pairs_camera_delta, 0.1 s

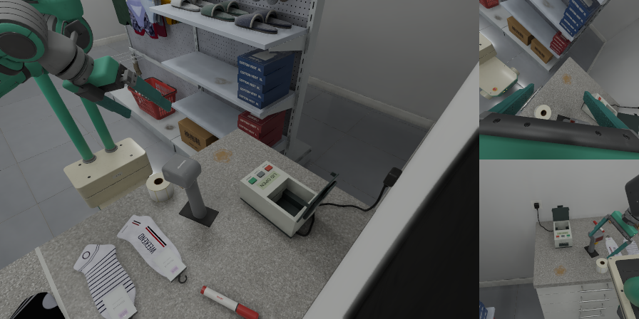R -244 -131 624, 40 28 87, 91 -5 -41, 128. Camera 600, 1 -72 -69

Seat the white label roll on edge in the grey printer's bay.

position x=-36 y=+48 z=+6 rotation rx=+7.4 ry=+9.5 rz=+6.7
